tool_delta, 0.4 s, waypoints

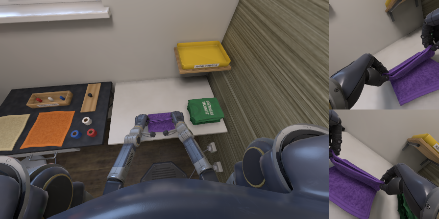R 58 765 368, -12 92 36, -14 -38 92, 0, tips 15 40 125, 21 58 126, 4 53 126, -12 48 122, -28 50 109. L -119 766 349, 18 91 37, 2 37 -93, 0, tips 14 -37 125, 20 -53 126, 4 -52 126, -12 -47 122, -28 -49 110. Base. Head -6 60. Camera 1665, 0 87 50, 100 0 0

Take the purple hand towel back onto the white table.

R495468508505499506499t503519493i499490496m501493497r500501500l500500500 L504524513494502503499t502480493i500513495m501506497r500499500l500499500 B500500500
